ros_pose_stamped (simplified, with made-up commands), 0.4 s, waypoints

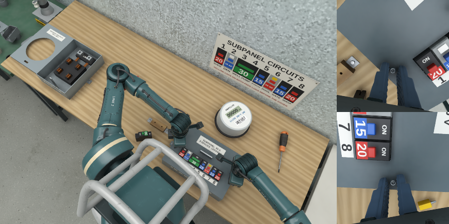R 393 -90 910, 0 0 -100, 85 53 0, 14. L 320 170 910, -1 0 -100, -62 -79 1, 14. Base. Camera 52 -62 1977, 28 31 -91, 76 -65 1
right_pose: {position: {x: 0.3930, y: -0.0904, z: 0.9095}, orientation: {x: 0.485, y: 0.874, z: -0.002, w: 0.000}}
right_gripper: {position: 0.0137}
left_pose: {position: {x: 0.3204, y: 0.1697, z: 0.9099}, orientation: {x: 0.945, y: -0.326, z: -0.005, w: 0.002}}
left_gripper: {position: 0.0137}
base: {forward: 0.0000, left: 0.0000, turn_left: 0.000}

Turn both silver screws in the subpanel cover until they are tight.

right_pose: {position: {x: 0.3933, y: -0.0898, z: 0.9090}, orientation: {x: 0.037, y: 0.999, z: -0.001, w: 0.000}}
left_pose: {position: {x: 0.3202, y: 0.1700, z: 0.9100}, orientation: {x: 0.990, y: 0.139, z: -0.003, w: 0.001}}
base: {forward: -0.0002, left: 0.0000, turn_left: 0.000}
